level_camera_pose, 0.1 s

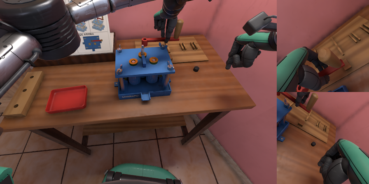R 286 274 293, -1 100 0, 7 0 100, 0, tips 21 44 80, 18 48 125, 6 43 75, -10 40 66, -22 39 59. L 115 297 499, 1 100 -5, 9 -5 -99, 13, tips 15 -32 124, 23 -60 125, 6 -60 125, -10 -43 56, -22 -42 51. Base. Head 6 46. Camera 1266, -1 81 58, 100 2 0
R572568323499600500507500600000t500500500i500500500m500500500r500500500l500500500 L529574375501600495509495401013t500500500i500500500m500500500r500500500l500500500 B500500500 E500500

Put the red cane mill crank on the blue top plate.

R572569323i500499500m500501500 L528566369500600494509494401000t502480493i498511496m500509496
